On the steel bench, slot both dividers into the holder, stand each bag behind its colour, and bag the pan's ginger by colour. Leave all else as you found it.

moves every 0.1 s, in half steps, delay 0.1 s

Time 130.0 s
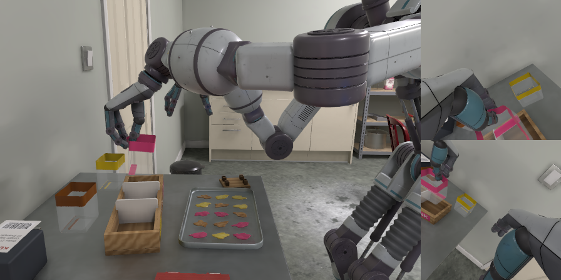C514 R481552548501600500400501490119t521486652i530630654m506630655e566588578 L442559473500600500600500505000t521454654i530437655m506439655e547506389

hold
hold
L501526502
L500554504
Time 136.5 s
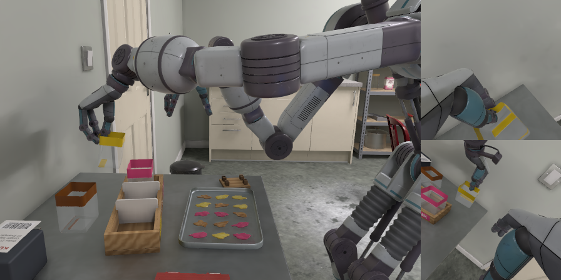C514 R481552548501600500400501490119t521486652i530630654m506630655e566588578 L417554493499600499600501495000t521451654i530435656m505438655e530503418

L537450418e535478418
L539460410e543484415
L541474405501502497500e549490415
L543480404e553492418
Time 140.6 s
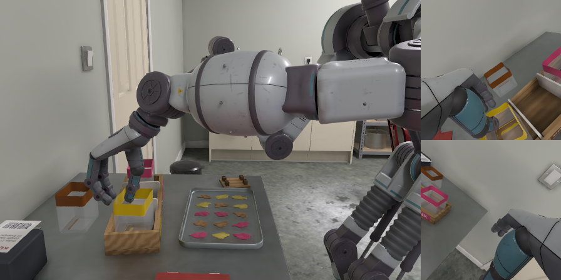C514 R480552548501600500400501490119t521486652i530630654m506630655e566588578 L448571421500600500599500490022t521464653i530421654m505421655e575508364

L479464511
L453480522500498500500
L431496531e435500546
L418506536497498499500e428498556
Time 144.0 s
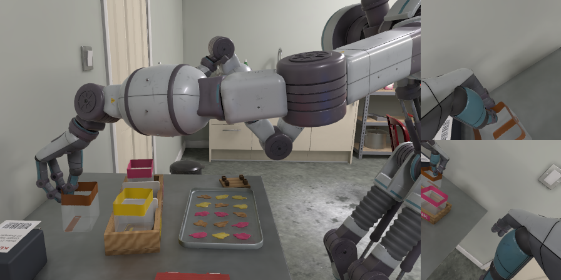C514 R480552548501600500400501490119t521486652i530630654m506630655e566588578 L410579438500600500600500496000t521452654i530435656m506438654e543514397

L500456500
L501468502e498480496
hold
hold
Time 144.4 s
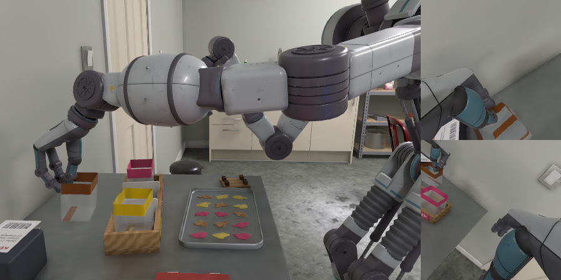C514 R481552548501600500400501490119t521486652i530630654m506630655e566588578 L410573438500600500600500496000t521452654i530435656m506438654e543510396

hold
hold
hold
L500482500
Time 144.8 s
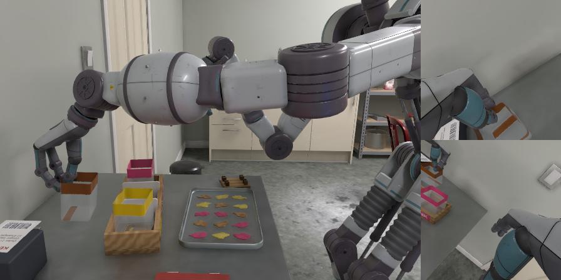C514 R480552548501600500400501490119t521486652i530630654m506630655e566588578 L410573438500600500600500496000t521452654i530435656m506438654e543510396

L500462500
L505438502
L514424503
L531414507e515458468
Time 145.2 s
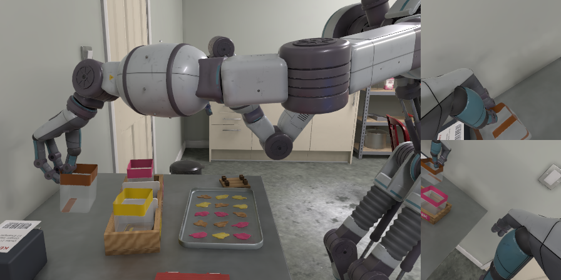C514 R480552548501600500400501490119t521486652i530630654m506630655e566588578 L411564439500600500600500495000t521452654i530435656m506438654e544506394

L550422512e526460457
L570444519e536474451
L583468524e543488448
L591490525e546496449
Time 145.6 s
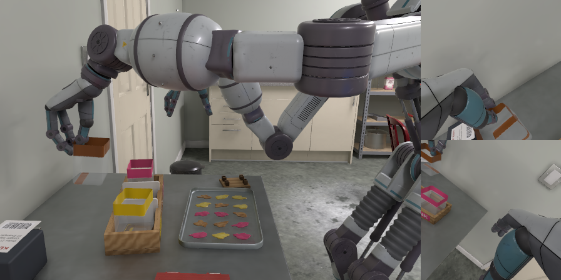C514 R481552548501600500400501490119t521486652i530630654m506630655e566588578 L425549442499600500600501496000t521452654i530435656m506438654e551500383

L592508525e546504453
L583528524e539512464
L569544521501500497500e534518473
L544548512e522518485
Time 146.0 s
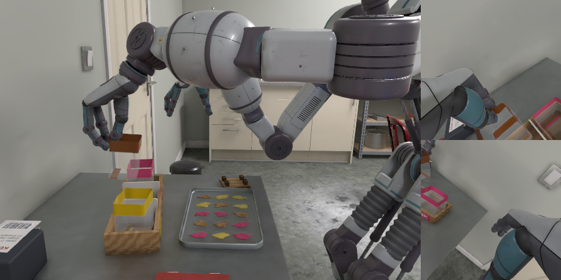C514 R481552548501600500400501490119t521486652i530630654m506630655e566588578 L443553447499600500600501496000t521452654i530435656m506438654e560502375

L519542505
L504524500
L501510502
hold
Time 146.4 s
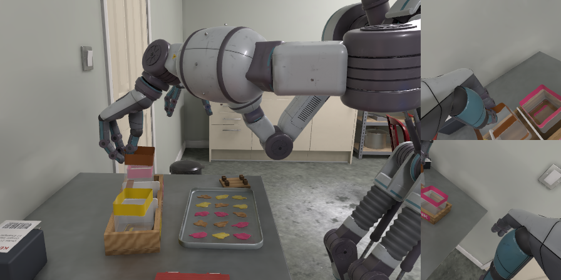C514 R480552548501600500400501490119t521486652i530630654m506630655e566588578 L445559448500600500600500496000t521452654i530435656m506438654e562504374

hold
hold
L500524500500496500500
L501550502
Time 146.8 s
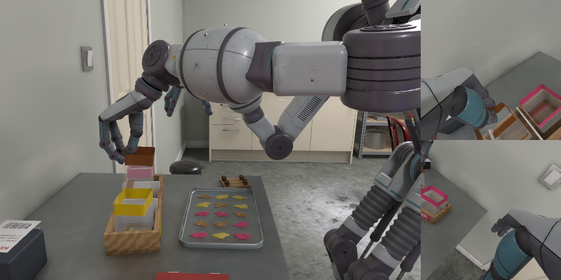C514 R481552548501600500400501490119t521486652i530630654m506630655e566588578 L445561448500600500600500497000t521452654i530435656m506438654e562505374

L501570502
L497572499500498500500e499526507
L493558499
L494536500
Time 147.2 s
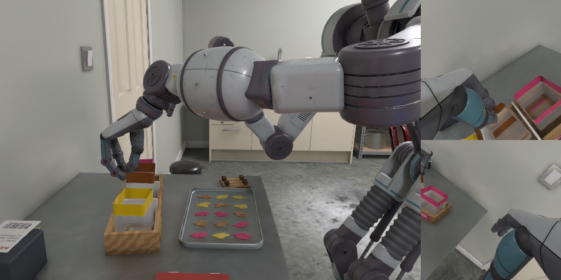C514 R480552548501600500400501490119t521486652i530630654m506630655e566588578 L445575448500600500600500498000t521452654i530435656m506438654e561511376

L496514500
L498504501
hold
hold
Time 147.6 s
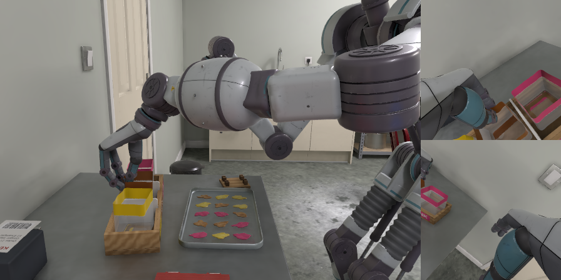C514 R481552548501600500400501490119t521486652i530630654m506630655e566588578 L444577448500600500600500498000t521452654i530435656m506438654e561512376

Li500507497
L500498500t501496498i500502499m500497500
L500496500t500505499i500492500m500489500
L500494500t500511500i500485501m500487500
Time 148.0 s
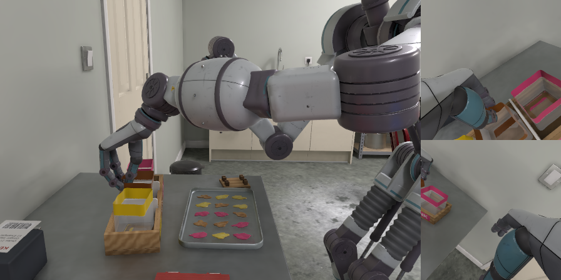C514 R480552548501600500400501490119t521486652i530630654m506630655e566588578 L444577448500600500600500498000t521452653i530433655m506433654e561512376

L500492500t500512500i500486499m500487500
L500488500i500493499
L500474500t500503500
L500460500
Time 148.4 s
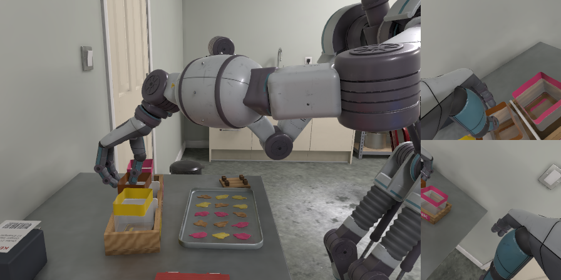C514 R480552548501600500400501490119t521486652i530630654m506630655e566588578 L444572448500600500600500498022t521464653i530421655m506421654e561511376

L499448498
L500450500e498474494
L500468500
L500488500
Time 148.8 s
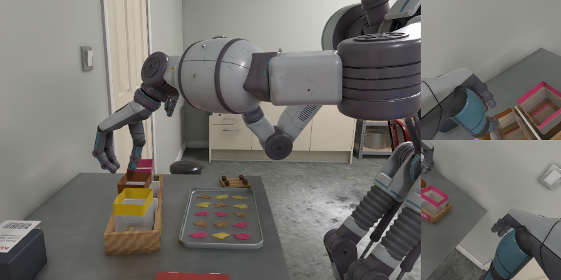C514 R481552548501600500400501490119t521486652i530630654m506630655e566588578 L444564448500600500600500498022t521464654i530421655m506420654e561506375

hold
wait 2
Lt500505501i499493502m500504497
Lt500520502i497476503m501518483
Lt500537501i495463501m502525462
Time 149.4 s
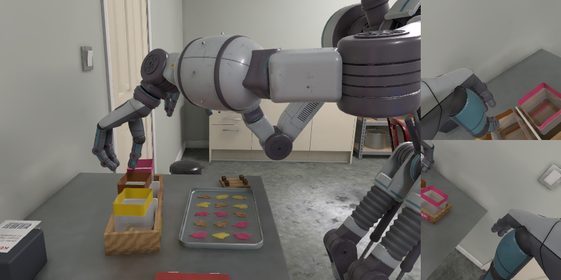C514 R481552548501600500400501490119t521486652i530630654m506630655e566588578 L444564448500600500600500498026t521467654i530416656m506424652e561506375

Lt500540498i493464497m502516453
Lt501528497i495475495m501503463
Lt500515496i497488496m501500480
Lt500506498m500501491
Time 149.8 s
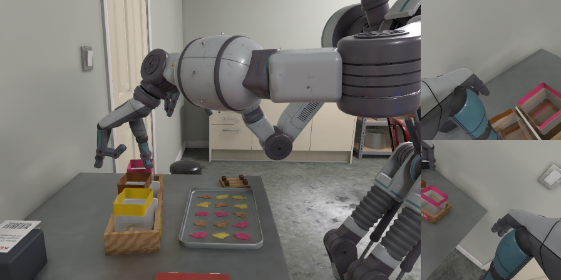C514 R480552548501600500400501490119t521486652i530630654m506630655e566588578 L444564448500600500600500498082t522511653i522372654m508444597e561506375

hold
hold
L519498505500510500500t500492501i499503500
L543496510500520500500t500488501i499506500
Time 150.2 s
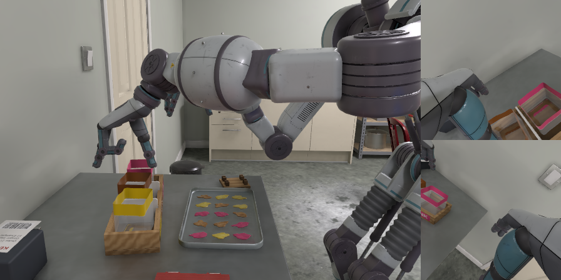C514 R480552548501600500400501490119t521486652i530630654m506630655e566588578 L446564449500600500600500496080t521511652i522377655m508445593e562506374

L561500512500528500500t500487501i500508500
L569506515503534501500t500489501i500506499
L571514516502538499500t500489500i500504498e546496466
L571516516502538499500t500489500i500505499e543494469
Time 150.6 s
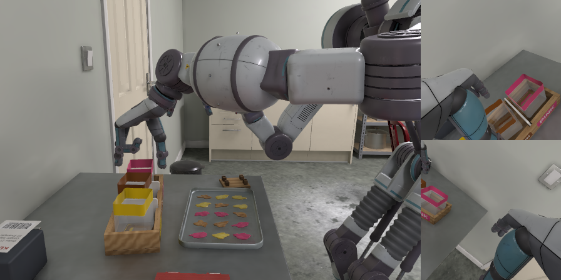C514 R481552548501600500400501490119t521486652i530630654m506630655e566588578 L458565451499600500597501476060t522497653i522388655m508445593e571506367

L571516516502538499500t500490495i500507499e542496472
L572522518502540499500t501490488i500509495e539502475
L570524517502540499500t502491485i501510490e535502479
L566534514501538497500t502494488i502509486
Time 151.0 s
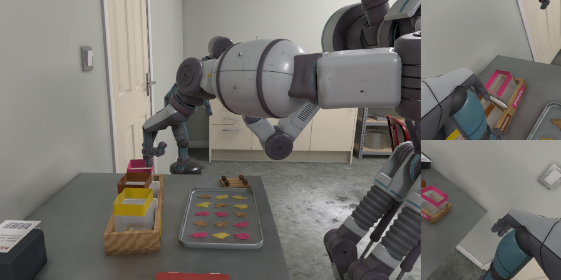C514 R481552548501600500400501490119t521486652i530630654m506630655e566588578 L473568455499600500586501449040t522482645i522398651m508445593e579506361

L562540513502538499500t501494491i502509486
L555548514502538499500t500492495i502509491
L548560512502538499500t500495497i501503496
L538566508502536499500t500499499i500503499
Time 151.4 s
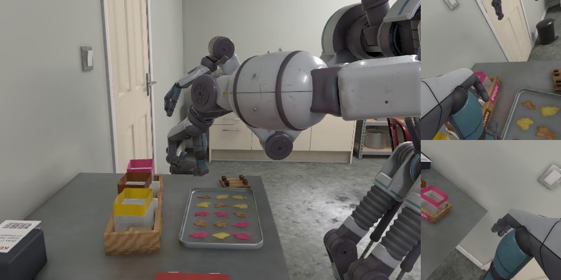C514 R481552548501600500400501490119t521486652i530630654m506630655e566588578 L487579458498600501566502425024t524472633i525411635m508445593e584509359

L528578504501526497500i500503500e500524504
L517582504499514498500t500499500e495524509
L508566503t500499500i500501500
L503536501t500497500i500502500m500500498
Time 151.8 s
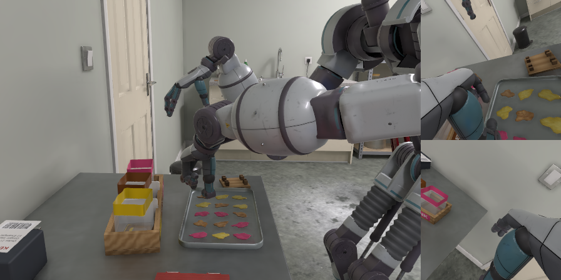C514 R480552548501600500400501490119t521486652i530630654m506630655e566588578 L491594459499600501555501417022t524472633i525414635m508445593e584514361

L502518499t500499500i500501500m501500500
hold
Lt500499500m500500501
hold
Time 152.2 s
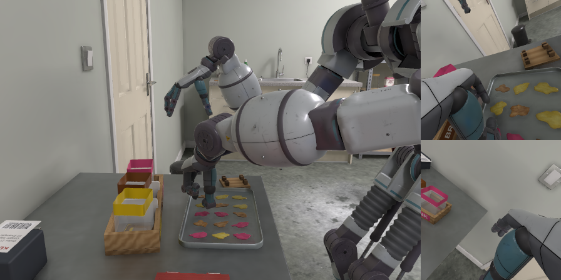C514 R480552548501600500400501490119t521486652i530630654m506630655e566588578 L491597459499600501555501417019t524470633i525415635m509446593e584515361

L501502502
L506510510
L513522521500502500500
L513526516
L507522506
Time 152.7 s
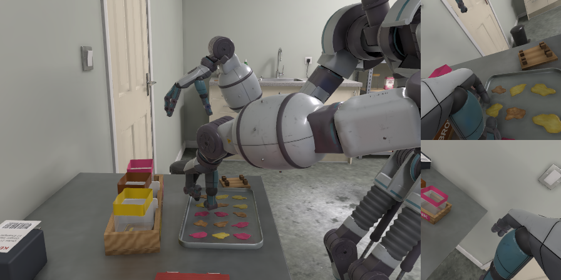C514 R480552548501600500400501490119t521486652i530630654m506630655e566588578 L493601462499600501555501416019t524470633i525415635m508446593e583517362

L502512499
L502508499i500499501
L502508499500500500500
hold
Lt500499500i500500501
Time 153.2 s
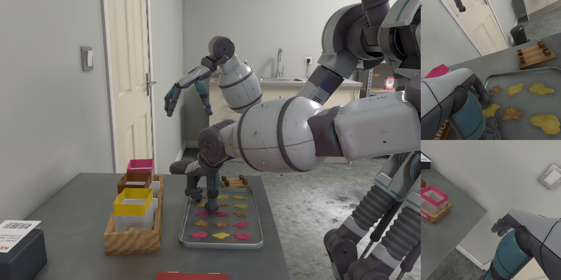C514 R481552548501600500400501490119t521486652i530630654m506630655e566588578 L493602462499600501555502416019t524470633i526415634m508446593e583518362

L502504499t500495500i500504501
L502500499
L501498497i500504501
Lt500498500i500504500
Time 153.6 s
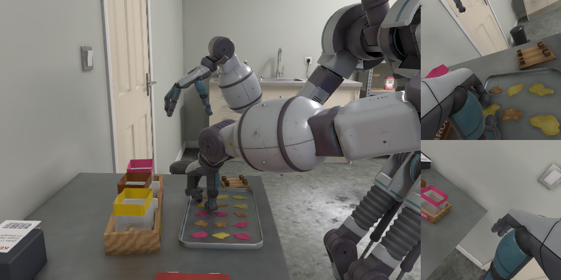C514 R480552548501600500400501490119t521486652i530630654m506630655e566588578 L493601462499600501555502416012t524465633i526419635m508446593e584518362

Li500505500
Lt500498500i501505500
Lt500497500i500505500
Lt500500499i500501499
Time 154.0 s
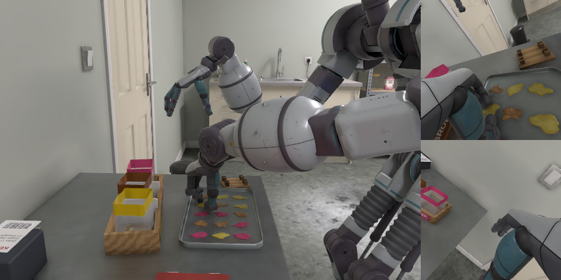C514 R481552548501600500400501490119t521486652i530630654m506630655e566588578 L493601462499600501555501416009t524464633i526423636m508446593e584518362

L500502500t501498498i501502498m500500496
L500500500
L500492500t500496499i500503499m500500496
L500480500m500500496
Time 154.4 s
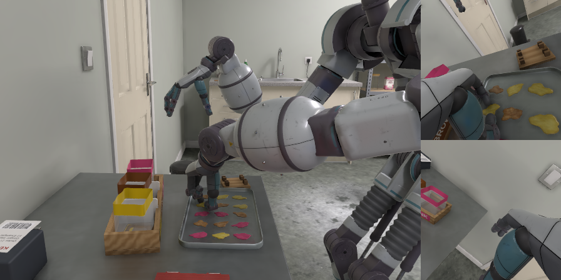C514 R480552548501600500400501490119t521486652i530630654m506630655e566588578 L493601462499600501555501416009t525463632i527423635m508445589e584517362

L500460500m500500496
L498446501m500500496e501474491
L498462501
L500488500i501504499m500500497
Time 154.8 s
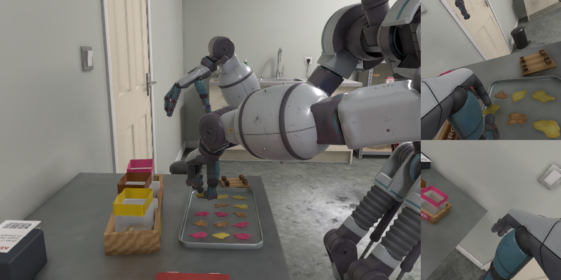C514 R481552548501600500400501490119t521486652i530630654m506630655e566588578 L493592462499600501555501416008t524463633i526424635m508445584e584514360

hold
hold
L494470496
L486442486t501496499i500503499m500499499
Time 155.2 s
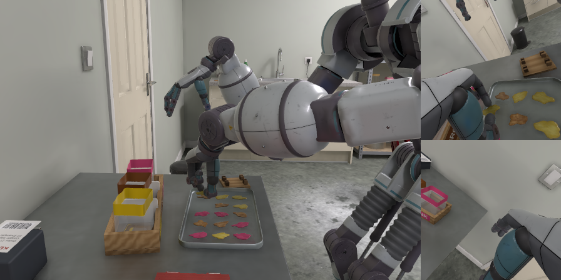C514 R480552548501600500400501490119t521486652i530630654m506630655e566588578 L492588461499600501555502416007t524463633i527425635m508445582e584513360

L466434464
L448448443
L434460430e492480501
L429470428e485486506
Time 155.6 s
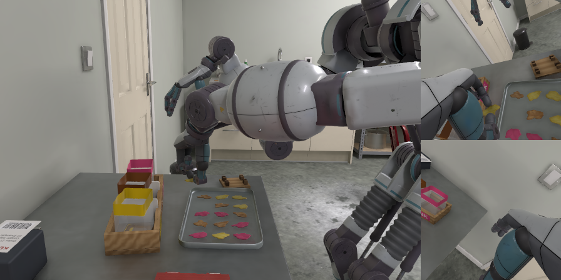C514 R481552548501600500400501490119t521486652i530630654m506630655e566588578 L481577449499600501555502416008t524463633i527425635m508444581e584508359

L428476426e482492508
L430478425e480498510
L428474426e475494513
L428474426
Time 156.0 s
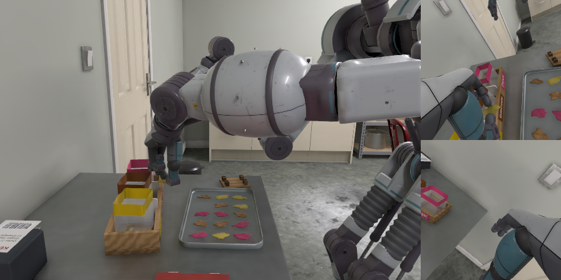C514 R480551548500600500400500490119t521486652i530630654m506630655e566588578 L467572435499600502554502416007t524463633i527425635m508444581e579507361

L431486427
L436492433
L458508457
L481520480
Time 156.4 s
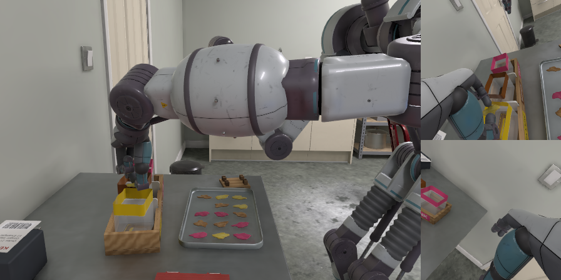C514 R480552548501600500400501490119t521486652i530630654m506630655e566588578 L454571421500600502554502416007t524463633i527425635m508444581e573508366

L494516492
L499504498
hold
hold
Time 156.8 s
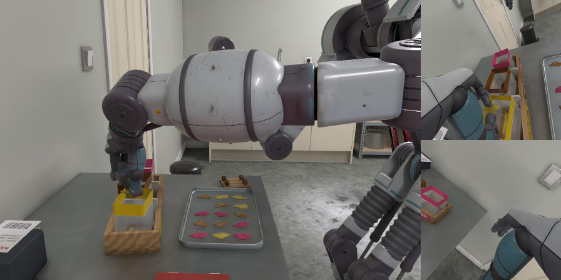C514 R481552548501600500400501490119t521486652i530630654m506630655e566588578 L454572421499600502555502416007t524463633i527425635m508444581e573509366

L500500500
L500498500t500499500i500501500
Lt500501500i500499500
L500496500
L500494500t500502500i500498500
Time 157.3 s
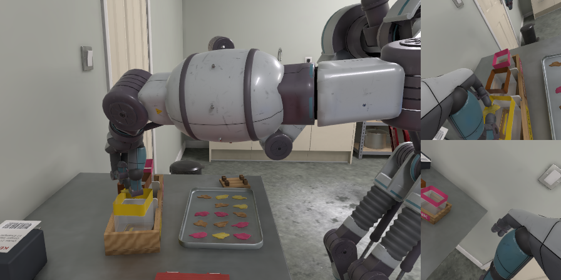C514 R481552548501600500400501490119t521486652i530630654m506630655e566588578 L454572421499600501555502416008t524463633i527424635m508444581e573509366

L503494501t500504500i499495500m500501504
L522498506500502500500t500507501i499492500m500500507e515492489
L546502511500506500500t500507500i499491500m500500507e530490479
L572504518500510500500t500504500m500500507e546494470
